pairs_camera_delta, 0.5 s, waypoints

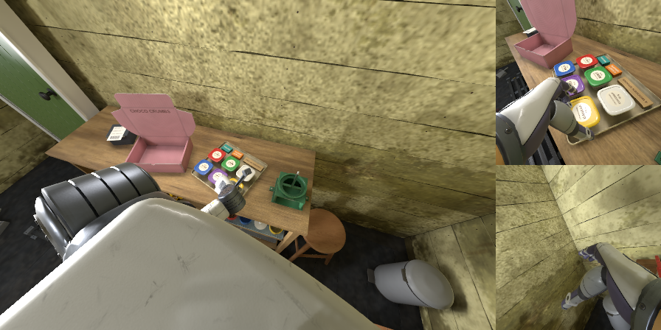R 554 311 216, 25 -52 82, 94 -9 -34, 96, tips 15 -12 123, 21 106 124, 4 106 125, -13 107 122, -28 104 102. L -67 88 756, 30 22 93, 78 51 -37, 63, tips 15 6 124, 15 -99 126, 6 -44 74, -10 -40 66, -22 -39 60. Base. Head 36 54. Camera 753, 0 -58 -81

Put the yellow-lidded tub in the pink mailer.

R: position x=+0 y=+0 z=+0 | L: position x=-3 y=+17 z=+26 rotation rx=+0.0 ry=-0.1 rz=+0.0 grip=+1 thumb thumb_x=+0 thumb_y=+0 thumb_z=+0 index index_x=+0 index_y=+0 index_z=+0 middle middle_x=+0 middle_y=+0 middle_z=+0 ring ring_x=+0 ring_y=+0 ring_z=+0 little little_x=+0 little_y=+0 little_z=+0 | base forward=+0 left=+0 turn_left=+0.0
